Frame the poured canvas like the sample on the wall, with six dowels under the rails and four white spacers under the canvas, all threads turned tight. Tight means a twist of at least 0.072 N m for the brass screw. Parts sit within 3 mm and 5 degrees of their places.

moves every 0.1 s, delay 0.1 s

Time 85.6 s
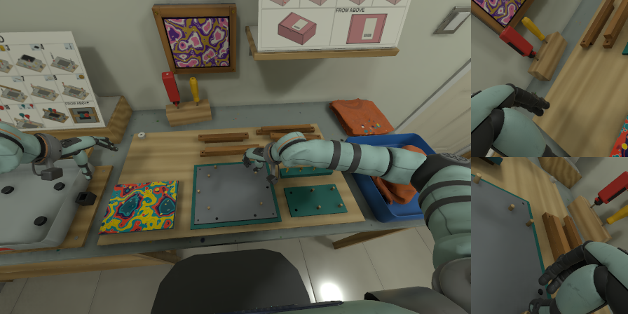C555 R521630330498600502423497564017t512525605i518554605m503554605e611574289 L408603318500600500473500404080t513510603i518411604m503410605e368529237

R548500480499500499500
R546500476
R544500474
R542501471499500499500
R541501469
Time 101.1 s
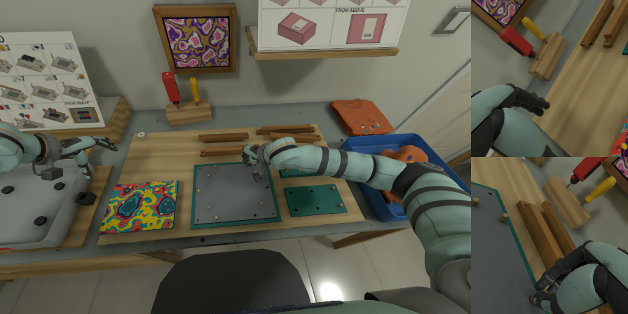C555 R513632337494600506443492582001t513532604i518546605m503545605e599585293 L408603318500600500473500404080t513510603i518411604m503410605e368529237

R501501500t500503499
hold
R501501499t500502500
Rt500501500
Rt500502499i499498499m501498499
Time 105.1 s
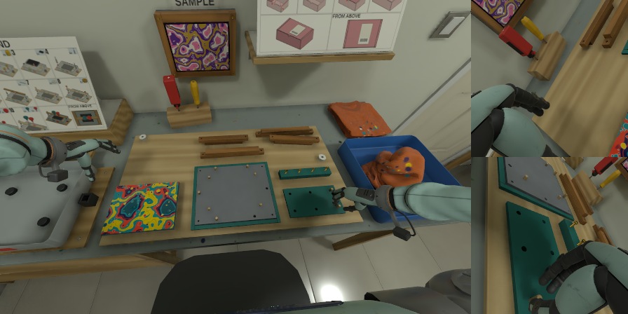C554 R586635300500600500424500565017t513524604i518554605m503554605e632534251 L408604319500600500473500404080t513510603i518411604m503410605e368531239

hold
hold
hold
hold
R501502499m500499500
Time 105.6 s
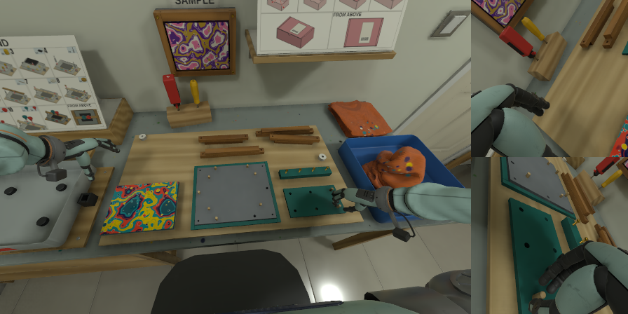C554 R586636300500600500423500564017t513524604i518554605m503554605e632534251 L408604319500600500473500404080t513510603i518411604m503410605e368531238

R501504500t500504500i500497500m500495500
R501502500
Rm500495500
Rt500503500i500497500m500496500
hold
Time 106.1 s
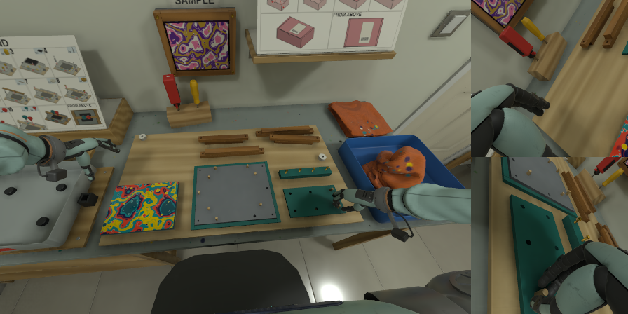C554 R586637300500600500423500564008t513528604i518551605m503548605e632536252 L408604319500600500473500404080t513510603i518411604m503410605e368531238

Rt499503501i500497501
R500498499t499500500i500500501
R500492499t500504499i500498499m500498499
R498485500t500502500i500498500m500499500
R490487502500498500500t500503499i500497499
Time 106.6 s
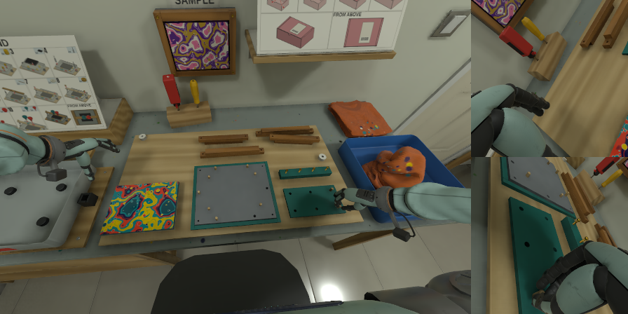C554 R586634300500600500424500564002t513532604i518548605m503546605e632533251 L408604319500600500473500404080t513510603i518411604m503410605e368531238

R479492505500495500500t501506498i500495498m500499499
R474495507500495500500t500500501i500499500m500501500
R465497508500494501500t500498501i500501501
R454497509501491501500
R449497507501489501500
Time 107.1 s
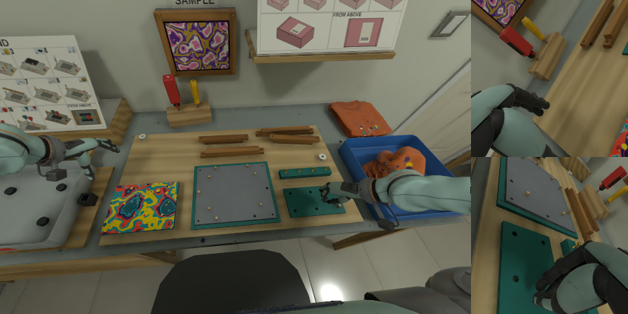C554 R566632305499600501415499553001t513532604i518546605m503547605e632541257 L408604319500600500473500404080t513510603i518411604m503410605e368531238

R447498503501489501500
R446498498501489501500
R447497493500489501500
R448497489500489502500
R449498484500488502500
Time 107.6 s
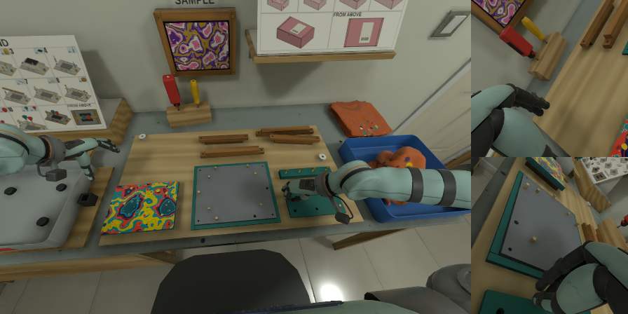C554 R539631303498600501407497535002t513532604i518546605m503547605e626561272 L408604319500600500473500404080t513510603i518411604m503410605e368531238

R451498480500489501500
R455499477500490501500
R464500479501491501500
R475501484500494501500
R487501490500497501500
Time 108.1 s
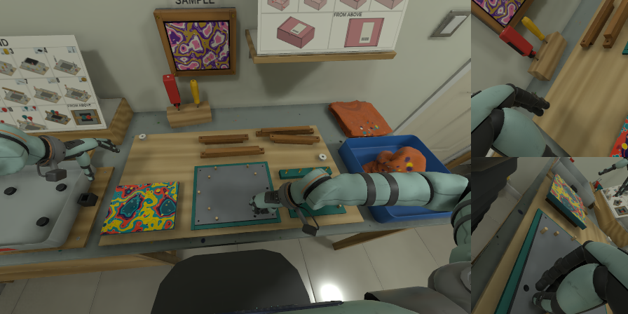C554 R518632293496600500402496519002t513532604i518546605m503547605e615577283 L408604319500600500473500404080t513510603i518411604m503410605e368531238

hold
hold
hold
R511499505500502500500t500498500i500502500m500502500
R522499512500505500500t500492500i500508500m500508500
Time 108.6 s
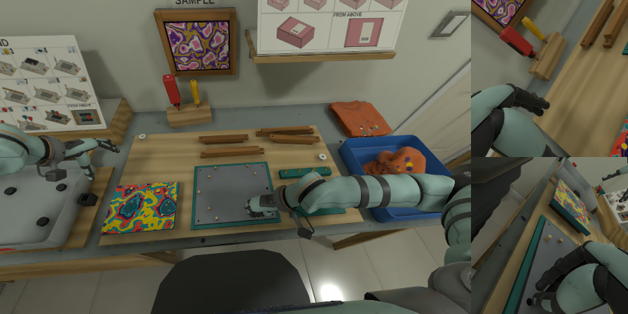C554 R518632293496600501402496519002t513532604i518547605m503547605e615577283 L408604319500600500473500404080t513510603i518411604m503410605e368531238

R533499518500508500500
R542499520500510499500
R548499518500510499500
R550500516500511499500
R552500511500512499500
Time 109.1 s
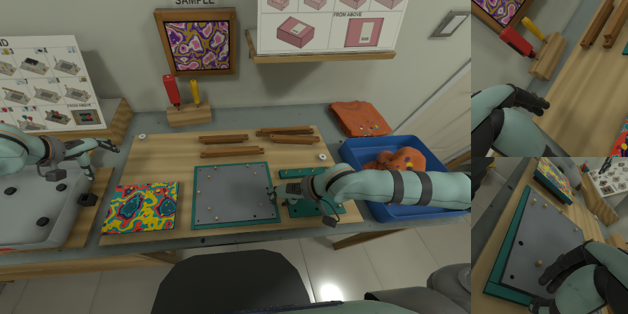C554 R541632303497600501407497536017t513525604i518554605m503555605e627561271 L408604319500600500473500404080t513510603i518411604m503410605e368531238

R552500506500511499500
R552500502500511498500
R552500498499511498500
R552500493499511499500
R550500490500510499500
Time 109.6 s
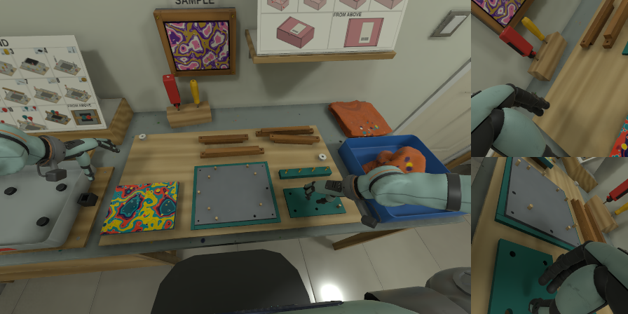C554 R570633304499600501417499555017t513524604i518554605m503555605e632542257 L408604319500600500473500404080t513510603i518411604m503410605e368531238

R540499489500508499500
R529499491499506499500
R524500493499505499500
R516503495
R506507498
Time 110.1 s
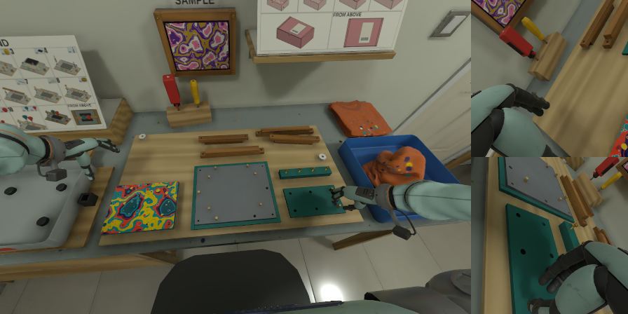C554 R585634300501600500424501565017t513524604i518554605m503555605e632533251 L408604319500600500473500404080t513510603i518411604m503410605e368531238

R501506499
hold
hold
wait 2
R501501500t500502500i500498500m500498500
R502504501t500505500i500495500m500496500
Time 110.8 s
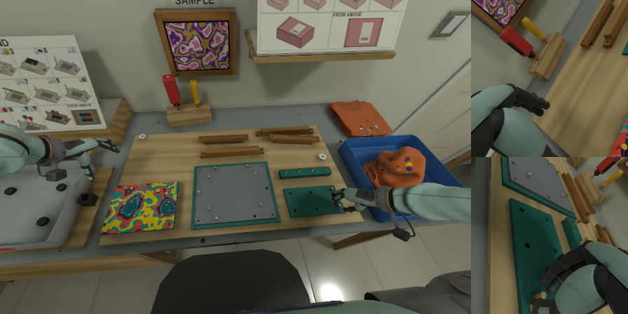C554 R586636300500600500423500564017t513524604i518554605m503555605e632535251 L408604319500600500473500404080t513510603i518411604m503410605e368531238

Ri500495500m500496500
Rt500504500i500494500m500495500
Rt500504500m500495500
Rt500503499i500497499m500499500
Rt500501500i500499500m500498500
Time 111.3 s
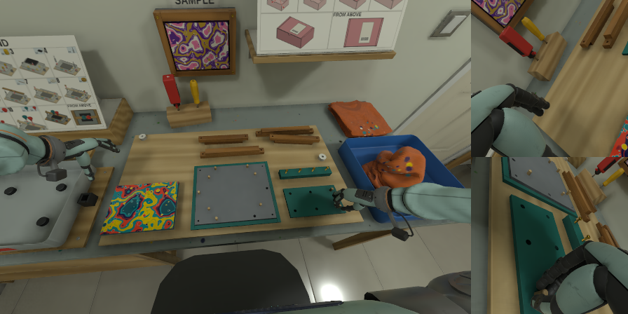C554 R586637300500600500423500564004t513531604i518547606m503548605e632536252 L408604319500600500473500404080t513510603i518411604m503410605e368531238

R500498500t500501500i500498500m500499500
R500492500t500505499i500496499m500498499
R499486499t501509497i499493497m500497498
R489487501501498500500
R479492505501496501500t500506498i500497499m501497499
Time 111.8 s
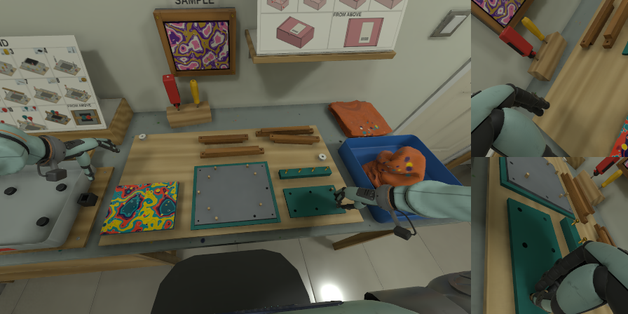C554 R585634301500600500423500564000t513534603i517542604m503547605e632533251 L408604319500600500473500404080t513510603i518411604m503410605e368531238

R474495507500495500500m501496499
R465497508500493500500
R454497508501491501500e499525522
R449497506501490501500t500501500i499499500m500498499
R447497503500489501500
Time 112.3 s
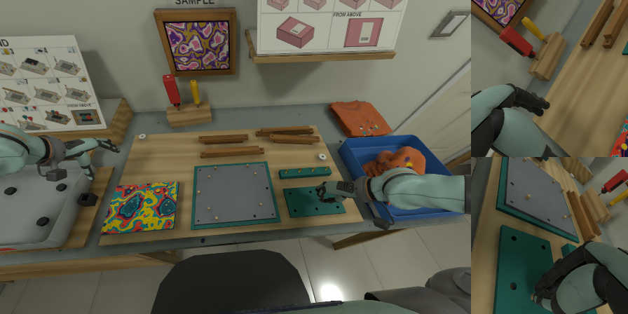C554 R563632305499600501414499551000t513534604i518542604m504547605e631544260 L408604319500600500473500404080t513510603i518411604m503410605e368531238

R446498498500489501500t500501500i499500500
R446498494501489502500
R448498489501489502500i500501500
R450497484500488501500t500501499
R452498480500489501500t499500500m500499500
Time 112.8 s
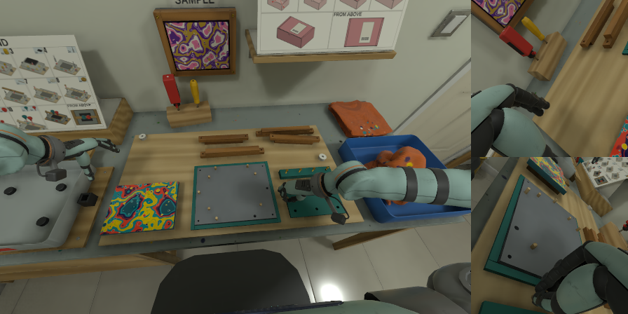C554 R537631302497600501406497533000t513533604i517543604m503547605e624564276 L408604319500600500473500404080t513510603i518411604m503410605e368531238

R454499477500489502500
R464500478500491502500t500502499m500497499
R476501483500494501500
R487501490t500502499i500499500m500498499
Rt500502500m500498499
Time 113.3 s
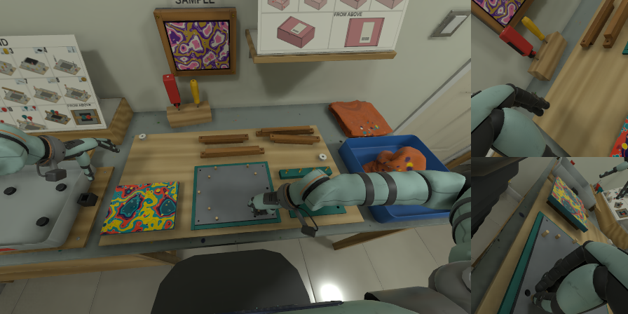C554 R517632292496600500402496518000t513533604i517543605m503547605e614577284 L408604319500600500473500404080t513510603i518411604m503410605e368531238

Rt500503500i500498500
Rt500503499
Ri500499500
R501500499502500500500t500502500
R501502498504500499500t500501500i500501500
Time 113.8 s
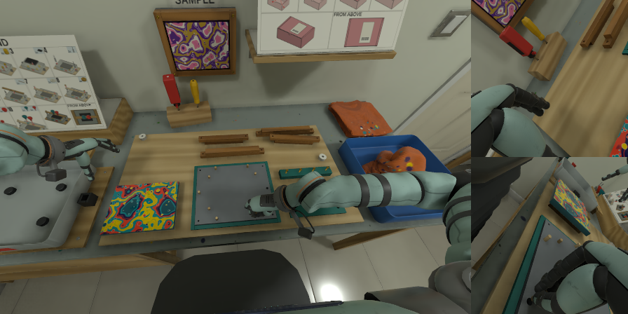C554 R517632292495600501402495518000t513533604i517542605m503547605e614578284 L408604319500600500473500404080t513510603i518411604m503410605e368531238

R501502497504500499500
R501502498504500500500t500501500
R500501499503500500500
R500501499
R500501500t500501500m500499500
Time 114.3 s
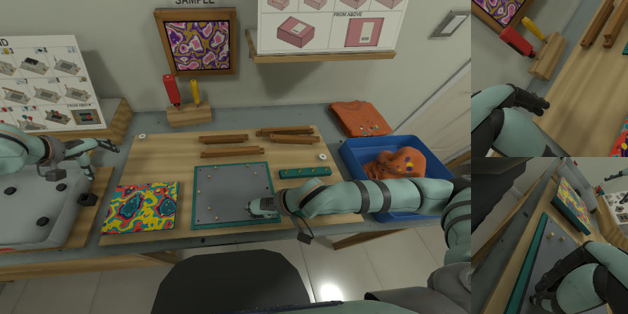C554 R517634292496600507402495518001t513532605i517543605m503547605e614580283 L408604319500600500473500404080t513510603i518411604m503410605e368531238

R500501500
hold
R500500499
R500501499
R501502499
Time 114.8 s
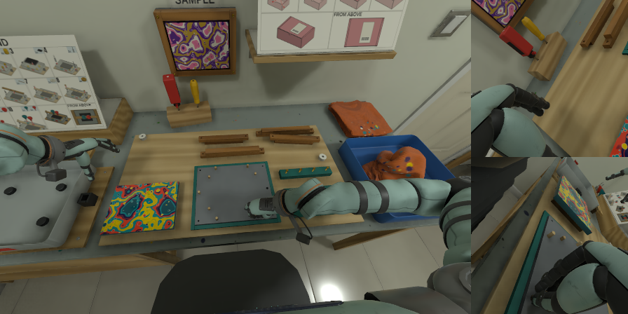C554 R517635292496600507402495518001t513532605i517543605m503547606e614581282 L408604319500600500473500404080t513510603i518411604m503410605e368531238

hold
hold
R500501499t500500499
R500503499t500500499m500499500
R501502499t500499500m500501500
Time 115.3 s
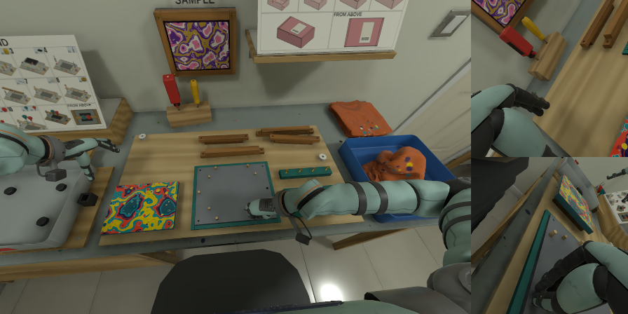C554 R517636292496600507402495518001t513531604i517543605m503547606e613582282 L408604319500600500473500404080t513510603i518411604m503410605e368531238

Ri500501500
Rt500498501i500503500m500502500
Rt500497500i500504500m500503500
Rt500495500i500506500m500505500
R500497499t500494500i500508501m500506500
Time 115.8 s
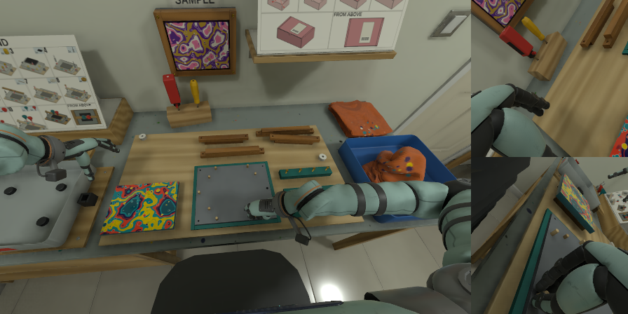C554 R517637292496600507402495518007t513529605i517546605m503550606e614582282 L408604319500600500473500404080t513510603i518411604m503410605e368531238

R500489499
R503482501i500504500
R514485511500503500500
R526493521499506499500
R536498526499508499500t500500499i500501500m501500499
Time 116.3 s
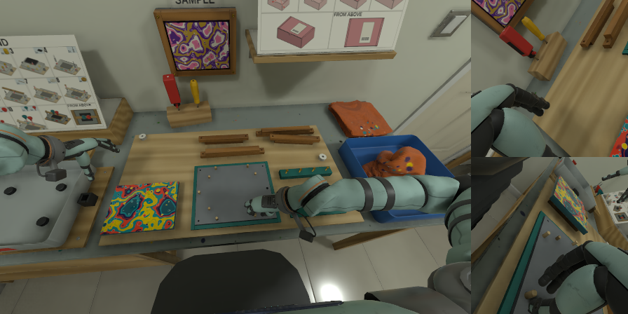C554 R521631296497600507402496521018t513524605i517554605m503555606e618574281 L408604319500600500473500404080t513510603i518411604m503410605e368531238

R541499528499510500500
R544500526499510500500
R545500523499510499500
R547500520499511499500
R548501517498511499500
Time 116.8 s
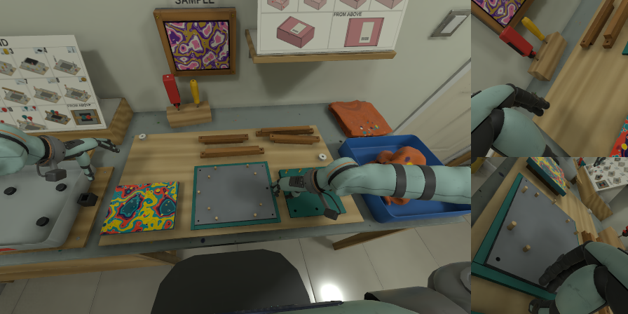C554 R544632310499600504408497538018t513524604i517554605m504555605e627557271 L408604319500600500473500404080t513510603i518411604m503410605e368531238

R549501513498511500500
R550500509499511500500
R552500504499511499500
R551501501499511499500
R546500499499509499500
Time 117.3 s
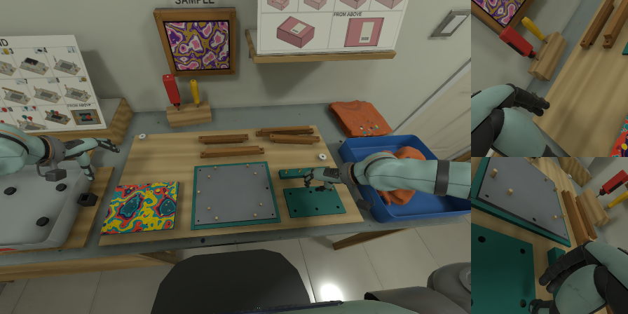C554 R571633315500600502418499557018t513524604i517554605m504555605e631543260 L408604319500600500473500404080t513510603i518411604m503410605e368531238

R538501497499507500500
R522505498499505500500
R507508499
R501505499
hold
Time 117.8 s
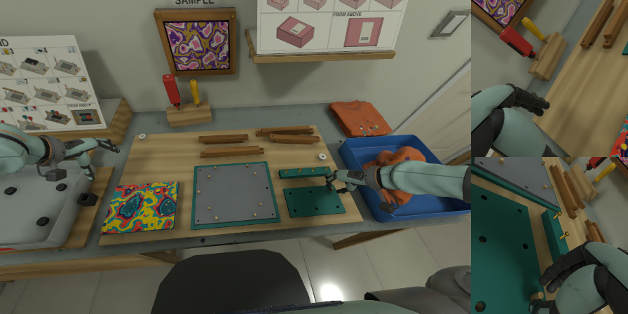C554 R584636315500600500424500565018t513524604i517554605m504555605e632541257 L408604319500600500473500404080t513510603i518411604m503410605e368531238

hold
hold
hold
hold
R499499500
hold
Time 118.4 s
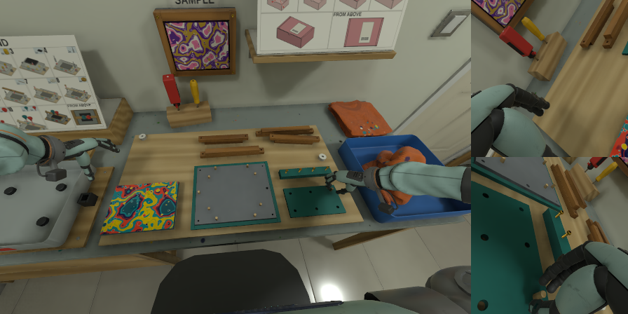C554 R584636315500600500424500565018t513524604i517554605m504555605e632541257 L408604319500600500473500404080t513510603i518411604m503410605e368531238

R499498499
hold
hold
R501502499t500502500i500498500m500498500
R502504500t500504500i500496500m500496500
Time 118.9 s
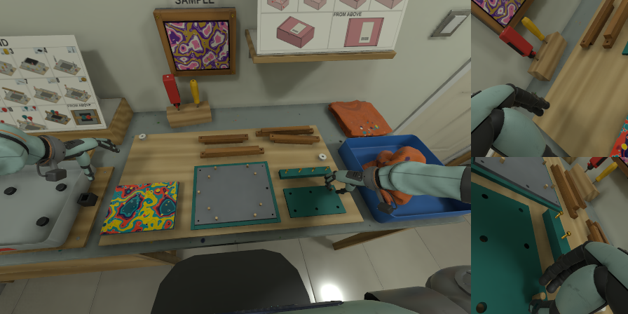C554 R584636315500600500424500565017t513524604i517554605m504554605e632542258 L408604319500600500473500404080t513510603i518411604m503410605e368531238

Ri500496500
R500500500t500503500i500495500m500496500
Rt500503500i500495500m500496500
Rt500503500m500496500
Rt500503500
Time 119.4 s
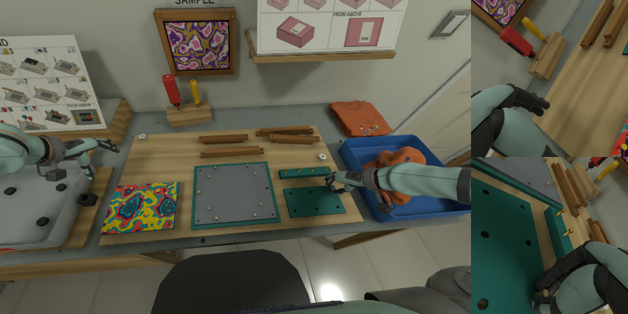C554 R584637315500600500424500565006t513529604i517547605m504548605e632543258 L408604319500600500473500404080t513510603i518411604m503410605e368531238

R500497499t500499500m499500500
R500491499t500504499i500496499m500499500
R498486499t501508498i500494498m500497499
R484487499t501510497i500494498
R468491499t500506498
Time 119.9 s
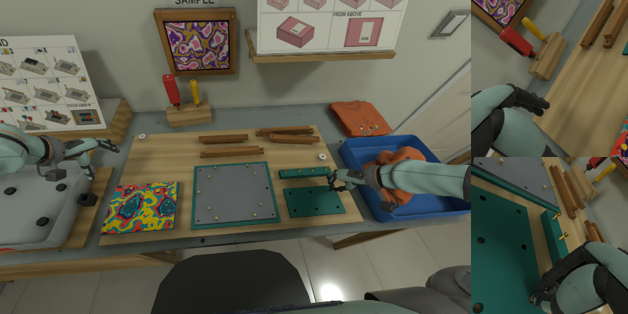C554 R582633315500600500424500565000t513534603i518542604m503547605e632540258 L408604319500600500473500404080t513510603i518411604m503410605e368531238

R457494500501499501500m500496498
R451497500t500502499i500499500
R450498501501501501500
R451497501501501502500
R451497500t500503499m501497499
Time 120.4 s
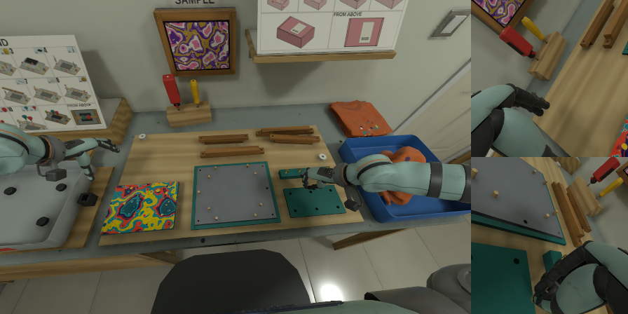C554 R556632316499600501423498564000t513533603i518542604m503546605e630553267 L408604319500600500473500404080t513510603i518411604m503410605e368531238

R451497499501500501500e484535526
R451497500e482534527
R454498500501500501500t499503499e478533526
R465501500e481527519
R477502499501500501500e485519512
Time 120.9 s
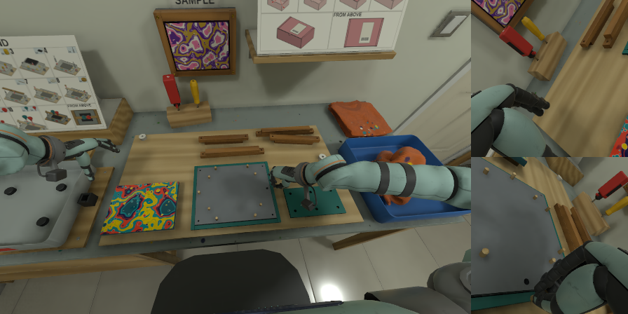C554 R532632316498600502423497564000t513533603i518541604m504547605e620571280 L408605319500600500473500404080t513510603i518411604m503410605e368531238

R489501498e492510506
R497500498
hold
hold
hold
hold
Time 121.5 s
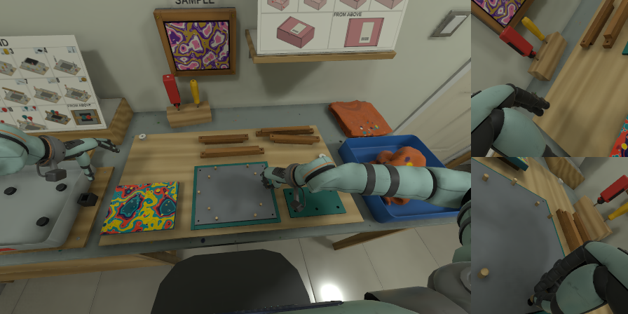C554 R528632316497600503423496564000t513533603i518541604m504547605e618574281 L408604319500600500473500404080t513510603i518411604m503410605e368531238

hold
R501499499
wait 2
R501500499502500500500
R502501499504500500500
R502501498505500500500
R501501498504500500500
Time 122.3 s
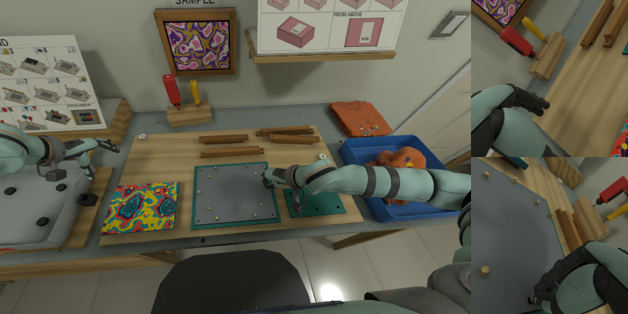C554 R529633316497600508423492564000t513533603i518541604m504547605e618575280 L408604319500600500473500404080t513510603i518411604m503410605e368531238

R501501499
R500501500
R500501501
hold
R500500500
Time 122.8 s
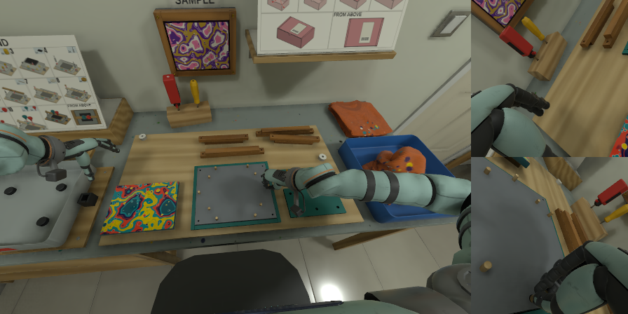C554 R529634317497600509423492564000t513533603i518541604m504547605e618576279 L408604319500600500473500404080t513510603i518411604m503410605e368531238

R500501500t500502500m500496498
R501501499
R501502499
Rt500504499
Rt500502499i500501500m500498499
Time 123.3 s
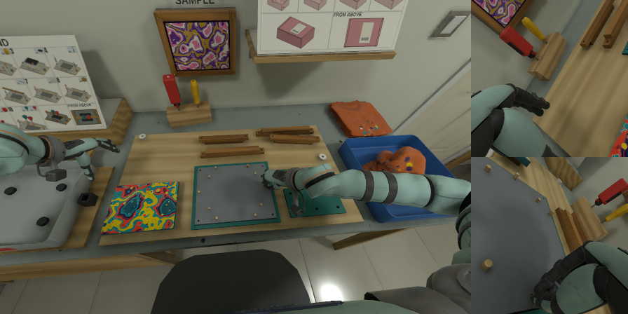C554 R529635317497600509423492564000t513532604i518541604m504546605e618577279 L408604319500600500473500404080t513510603i518411604m503410605e368531238

hold
Rt500501500i500502501
Rm500499500
R500501499t500501500i500499500
R500503499t500500499i500499499m500501500
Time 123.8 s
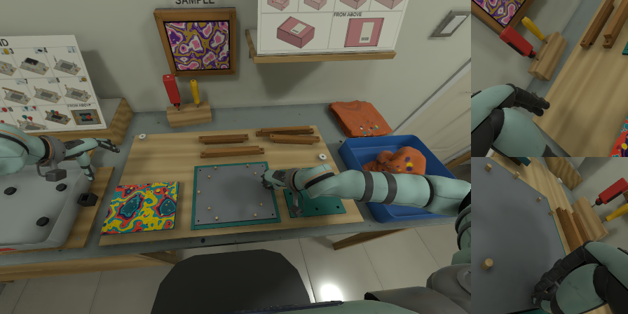C554 R529636317497600509423492564000t513532604i518543605m503547605e618577279 L408604319500600500473500404080t513510603i518411604m503410605e368531238

R501502499t500499499i500500499
Rt500498500i500502500m500502500
Rt500497500i500503500m500503500
Rt500494501i500509501m500507500
Rt500488501i500516501m500511500
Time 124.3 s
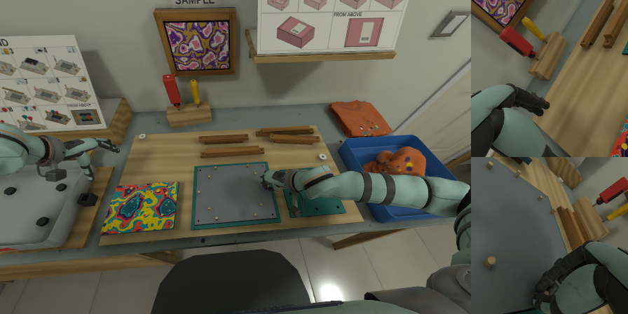C554 R529636317497600509423492564005t513529604i518544604m503550605e618578279 L408604319500600500473500404080t513510603i518411604m503410605e368531238

R500498499t500484501i500519501m500514500
R500490499t500486500i500516500m500513500
R503483500
R515483508500502500500
R529487516499504500500i500502500
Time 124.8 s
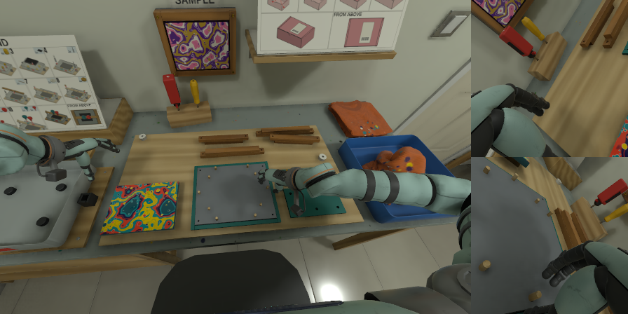C554 R530632317497600509424492564042t513512604i518566605m503567605e620573279 L408604319500600500473500404080t513510603i518411604m503410605e368531238

R538489521498505500500
R542490524498506499500
R544492526498506499500
R544495525498506499500
R544497525498506499500
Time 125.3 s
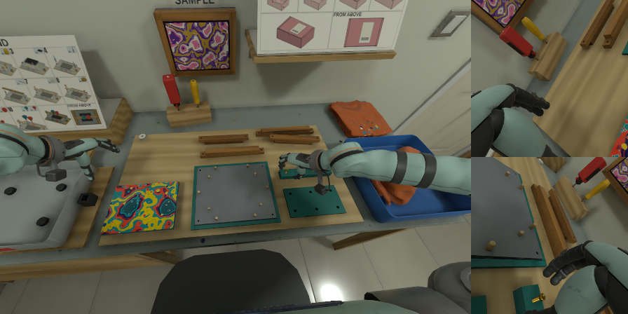C554 R552628330499600506430495572044t513511604i518567605m503567605e626557273 L408604319500600500473500404080t513510603i518411604m503410605e368531238

R544499525498506500500
R544501525498505500500
R543503525498505499500
R540509523498505499500
R537514521499505499500
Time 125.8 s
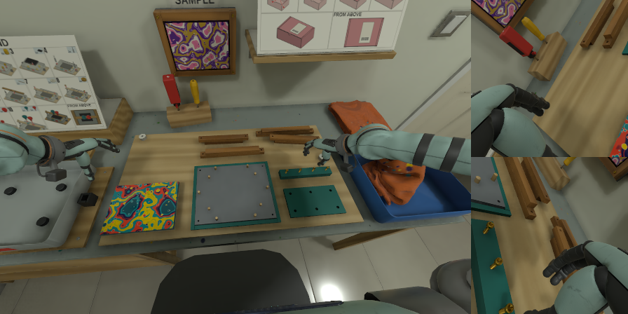C554 R575629344499600502438498579044t513511604i518567605m503567605e627552273 L408604319500600500473500404080t513510603i518411604m503410605e368531238

R529514516499504499500
R520510510499503500500
R510505505
hold
hold
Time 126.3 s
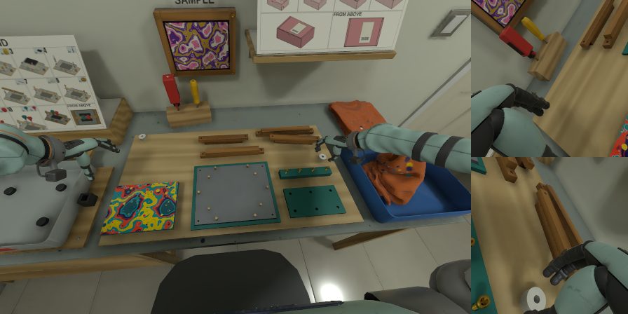C554 R587635351499600500443500582044t513511604i518567605m503567605e626555274 L408604319500600500473500404080t513510603i518411604m503410605e368531238

hold
hold
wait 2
R499498499
hold
hold
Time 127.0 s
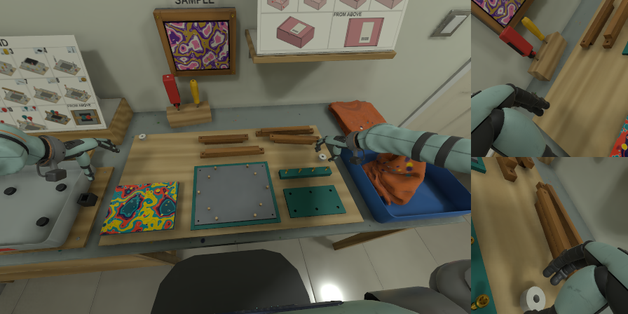C554 R587635351500600500443500582044t513511604i518567605m503567605e626555274 L408604319500600500473500404080t513510603i518411604m503410605e368531238

hold
R501500499
R502502500501500499500
R501504500
R500506499
R500506499
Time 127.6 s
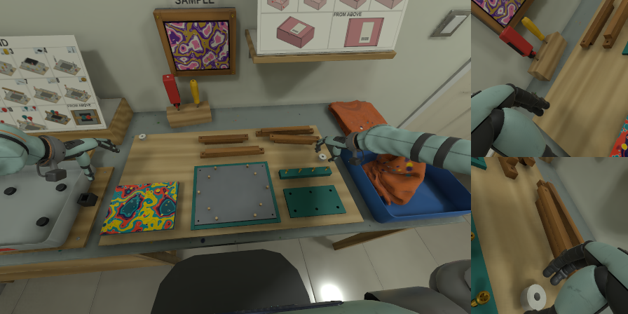C554 R587637351501600501443500582044t513511604i518567605m503567605e626557274 L408604319500600500473500404080t513510603i518411604m503410605e368531238

R500505499
R500503499
hold
hold
hold
